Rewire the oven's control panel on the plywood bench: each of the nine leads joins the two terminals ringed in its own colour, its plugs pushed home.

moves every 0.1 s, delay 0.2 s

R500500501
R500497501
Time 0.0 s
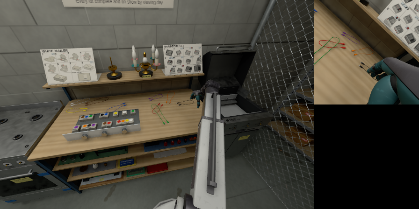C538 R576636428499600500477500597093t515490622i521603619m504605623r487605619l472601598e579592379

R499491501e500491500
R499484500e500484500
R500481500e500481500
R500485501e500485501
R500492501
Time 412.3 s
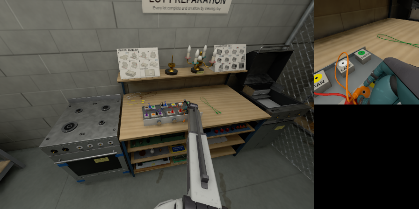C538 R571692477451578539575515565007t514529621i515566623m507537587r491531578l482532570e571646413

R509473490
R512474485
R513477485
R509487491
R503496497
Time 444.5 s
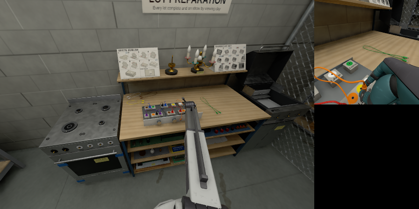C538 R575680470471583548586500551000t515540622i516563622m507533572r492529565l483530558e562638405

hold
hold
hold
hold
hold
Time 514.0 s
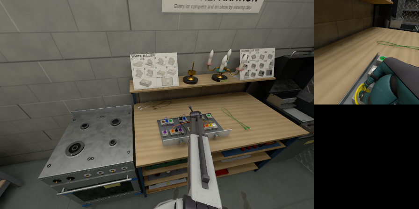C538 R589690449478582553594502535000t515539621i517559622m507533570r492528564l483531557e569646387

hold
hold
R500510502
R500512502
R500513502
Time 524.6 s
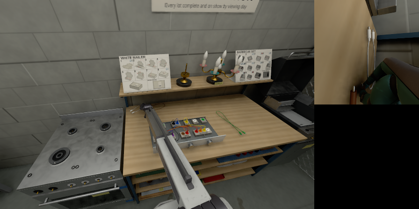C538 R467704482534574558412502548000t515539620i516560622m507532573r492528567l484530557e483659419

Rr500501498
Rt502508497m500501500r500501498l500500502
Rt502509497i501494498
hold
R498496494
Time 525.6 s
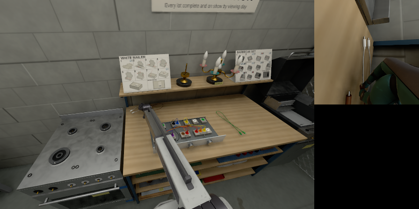C538 R463699474532574559412501547000t516541621i516562622m507533571r492529565l483531557e482655413

R480496456492503501500t501509496i501491498l501500501
R480495456490505502500t502511495i502489497m500500499l501500500
R479494457490507502500t500507497i501490497r499500498
R479493457490508501500t499493502i499505501m500500502r499500502l500500503
R485494469493506500500t499497503i499507502m500503515r499502513l499501514
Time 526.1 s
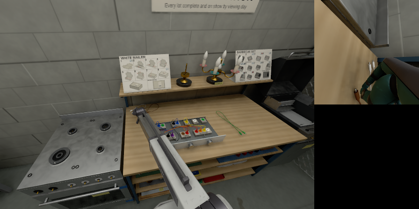C538 R452697449532582548413505550000t516545619i517556621m507533572r492529565l483531557e473649394

R494497487t499499502i499504501
R499500499i500498500
R501500502499500500500t499503500
Ri501496499l500501501
Ri501496499
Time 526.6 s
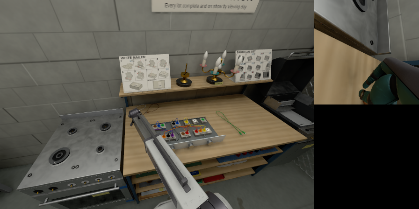C538 R447696438535585539417509555000t516541623i516558622m507536583r491531578l482532570e466645385

Rt499498499i500501500m500501502
Rt499494499i499504501
Rt499491499i498508502
Rt499490500i498508502
Rt500493500i499506501m500500502
hold
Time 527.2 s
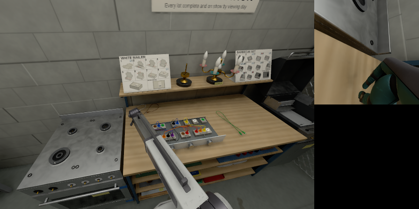C538 R447696438535585538417509555000t515534622i516561622m507537585r491531578l482532570e466644385

hold
hold
R501498500
R501490501
R502481503501500500500
R508485516505499499500
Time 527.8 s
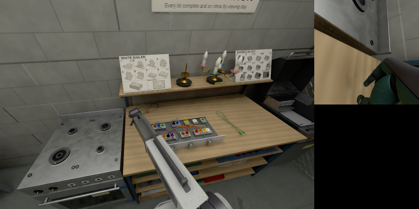C538 R447695438535585538417509555007t515529622i515566623m507537587r491531578l482532570e466644385

R514496530510498498500
R517506534512497498500
R516510531511497498500
R513510524509498498500
R510508517507499499500
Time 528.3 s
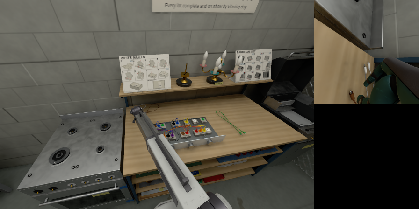C538 R453692450536578551415504553007t515529622i515566623m507537587r491531578l482532570e471646392

R506504509504499499500
hold
hold
hold
hold
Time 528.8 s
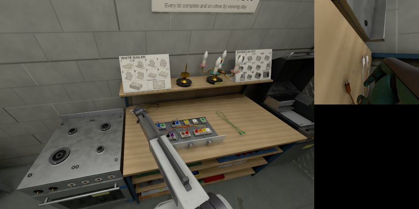C538 R456694457536573558415502552007t515529622i515566623m507537587r491531578l482532570e473650394

R502508503500505501500
R503516506500509501500
R503518507499511501500
R503517507499510501500
R502515504500506500500
R501511501
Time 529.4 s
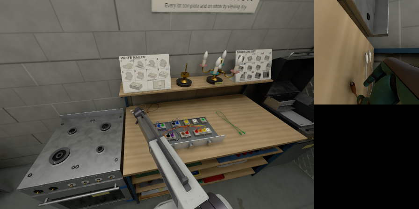C538 R457700458542574553421501561007t515529622i515566623m507537587r491531578l482532570e470654395

R501508500
R501506500
R501505501
R501504501
R501504500
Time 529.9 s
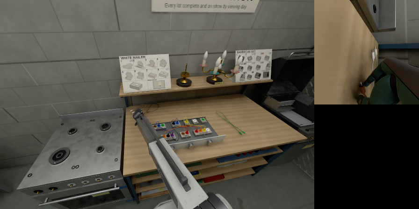C538 R457705459544574551424501565007t515529622i515566623m507537587r491531578l482532570e468660396

hold
hold
Rt502502500i500498500
Rt502506500i501495499
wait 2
Rt502505500i500498500
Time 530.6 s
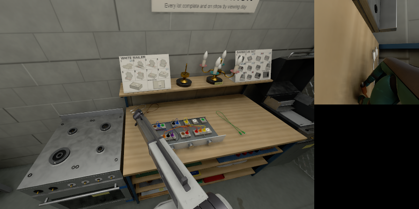C538 R460704463545574551424501565006t513530622i515566623m507537587r491531578l482532570e471658399

Rt502505500i500500501
Ri500499500
Rt502505500i500497500
Rt502506499i500495499
Ri501495499
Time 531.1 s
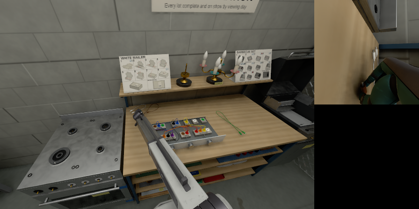C538 R460704462545574551424501565000t513536622i515565623m507537587r491531578l482532570e471658399

Rt503506499
Rt502505500i500498500
Ri500499500
Rt502505499
Rt503504498i500501500m500499499
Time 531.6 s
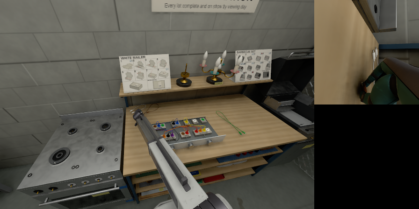C538 R460704462545574551424501565000t513539623i515564622m507538588r491531578l482532570e471658399

Rt504510496i501493499m500498497r500499497l501500498
Rt504516493i502487497m500498496r500499496l502499496
Rt504518492i502484496m500498496r500499496
Rt504518493i503483496m500498496r500499496l502499496
R502501501m500498496r500499496l502499496
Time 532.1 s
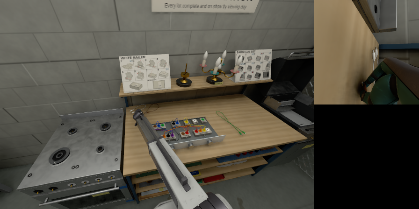C538 R460704463544574551424501565000t513541622i516563622m506537586r492530576l482532568e471658399

R502499501t503517493m500498496r500499496
R502497501t503519492m500498496r500499496l501499496
R501495501t503518493i501489497m500498496r500499496l500500497
R501492500t503513496i500495499m500498496r500499496l500500497
R501491500t503511496i500497499m500499496r500499496
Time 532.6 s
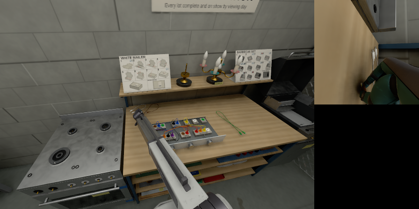C538 R457705459544574551424501565000t513540622i517561622m506536582r492529571l484530561e469659396

Rm500499496r500500496l500501498
R500498501i500495499m500499496
Rt501509497m500499496
hold
R501498499m501499497r500501498
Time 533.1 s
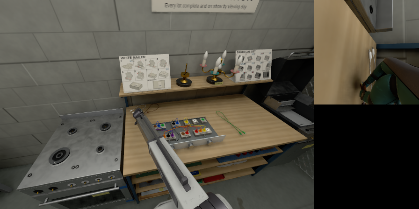C538 R457703459544574551424501565000t514541622i516563622m506536578r492528567l483531558e469657396

R499494493
R495490484501499501500
R490490470500497501500m500498498r500500498l501500501
R487492459499497500500
R486493455498499500500
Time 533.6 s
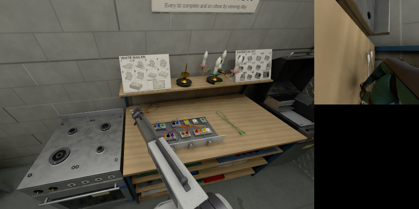C538 R456700454543574552423500564000t514541622i516563622m507535575r492529566l483531558e468655392

R485494455497501501500t501511496i501492499m500499497
R485494456496503502500t501512495i502490498
R485493456496504502500t501514494i502489497m500499496r499500498l501500500
R485490457496505502500t502516493i502487497
R484488457496505502500t502517493i502485496m500499497r500500497
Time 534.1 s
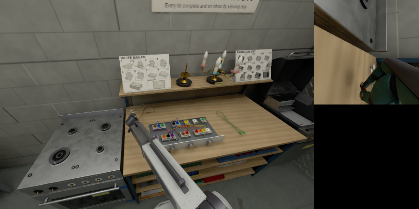C538 R447696427542577548424502565000t514541622i516563622m507534573r492529565l483531557e462649367

R484486458497505502500i502484496
R484485458498505502500l500500501
R484485458498505503500l500500501
R485484459498505503500t504518492i502486496
R485484459499505503500
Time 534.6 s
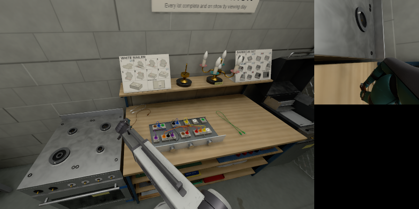C538 R438688403543581540430502571000t512541622i516561622m507533572r492529564l483531557e454641348

R484485458499505502500
R484485458499505502500
R485485458500505503500
R485487457500505503500
R485489457500504503500
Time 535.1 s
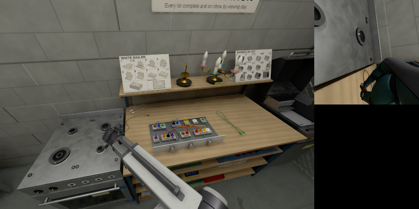C538 R431678384543583536437499578000t513542622i516562622m507533571r492529564l483531557e449632331

R486491456500504502500
R487493455500504502500
R487494455500504502500
R487495455501504502500
R488496455501504502500
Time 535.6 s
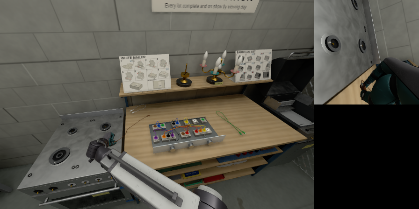C538 R423673359541585533444495582000t513542622i516562622m507533571r492529564l483531557e443628310

R491498457501506502500
R505507467502511501500
R520517480503515499500
R531524497502515497500
R536526511500514495500
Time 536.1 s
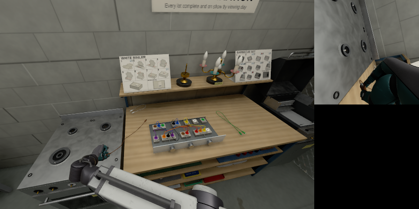C538 R424675339545584531458490590000t513542622i516562622m507533571r492529564l483531557e440631293

R538527517498511494500
R537527517498509494500
R538527517498508494500
R537527516497507494500t506517493l501500500
R531526513497506494500
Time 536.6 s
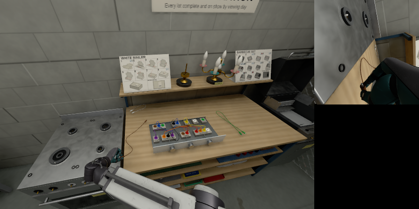C538 R442688344557580520474494596000t513542622i516562622m507533571r492529564l483531557e445641298

R523526510497505494500
R513523507497503495500
R505518504498501496500
R501510502t503515494i501488497
Rt502510496i500493498
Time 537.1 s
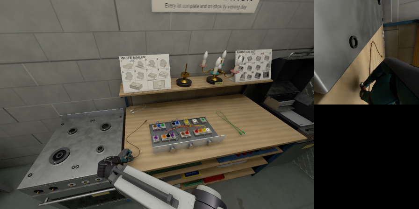C538 R455701349566574511483501598000t514542622i516562622m507533571r493529564l483531556e450652306

Rt501508497i500495499r499500499l501500501
Rm500499500r499500500l501500502
Ri501493499m500500501
Rt501507497
hold
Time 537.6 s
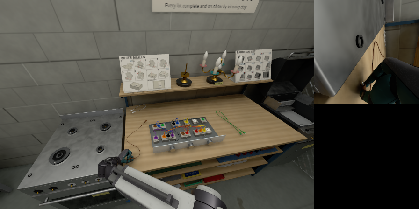C538 R455703349567573511483501598000t514542622i516564622m507533571r492529564l483531557e450655306

hold
hold
Rt500505499i500497500r500501500l500500501
Rt500501500i500501500r500500499l500500499
Rt500499500r500500499l501500500
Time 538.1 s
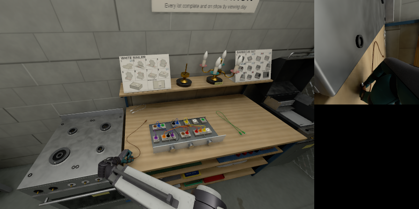C538 R455703349567573511483501598000t514540622i516563622m507533572r492529565l483531557e450655306

Ri500501500r500499500l501500500
Rt500499499
Rt501499499i500501500
Rt500495500i499505501m500500501l500500501
Rt500490500i499506501m500500506r499501505l500500506
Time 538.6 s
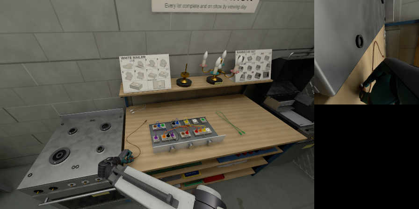C538 R455703349567573511483501598000t514539622i516564622m507533572r492528565l483530557e450655306

Rt500491500i499504500m500501505r499501506l500500505
Rt501494500i500501500m500500508r500500506l500501509
Ri500498500m500501507r500500505
Ri500498500m500501506r500501503l500501504
R500492502499499500500i500497500r500501503l500501502
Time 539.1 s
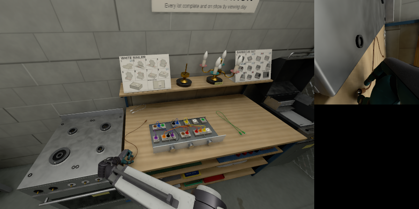C538 R455703349567573511483501598007t515529622i515569623m507533581r492529573l482531565e450655306

R499479504498499500500m500501503l500501502
R496470514493496502500i500499500m499502503r500501502l500501502
R490469531484490505500r499501502l500501502
R487470546480484507500l500501502
R488471554482480508500
